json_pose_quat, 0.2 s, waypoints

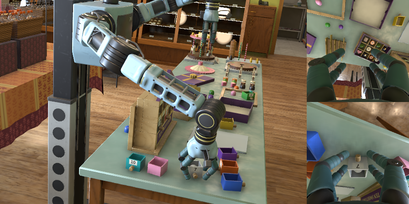R 508 -434 28, -10 29 -95, -94 -33 0, 35, tips 19 -25 131, 19 26 131, -19 31 131, -19 -30 131. L 423 280 316, 0 0 -100, 19 -98 0, 54, tips 19 35 131, 19 -35 131, -19 -35 131, -19 35 131. Base. Camera 593 -1481 582, -21 93 -32, 97 25 9
{"right": {"position": [0.508, -0.434, 0.028], "rotation": [0.092, -0.806, 0.571, 0.128], "gripper": 0.035, "thumb": [0.019, -0.025, 0.131], "index": [0.019, 0.026, 0.131], "middle": [-0.019, 0.031, 0.131], "ring": [-0.019, -0.030, 0.131]}, "left": {"position": [0.423, 0.280, 0.316], "rotation": [0.001, -0.996, -0.093, -0.002], "gripper": 0.054, "thumb": [0.019, 0.035, 0.131], "index": [0.019, -0.035, 0.131], "middle": [-0.019, -0.035, 0.131], "ring": [-0.019, 0.035, 0.131]}, "base": [0.000, 0.000, 0.000]}

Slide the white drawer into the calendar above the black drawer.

{"right": {"rotation": [0.091, -0.806, 0.571, 0.127], "gripper": 0.021, "thumb": [0.019, -0.017, 0.128], "index": [0.019, 0.011, 0.126], "middle": [-0.019, 0.013, 0.127], "ring": [-0.019, -0.012, 0.126]}}
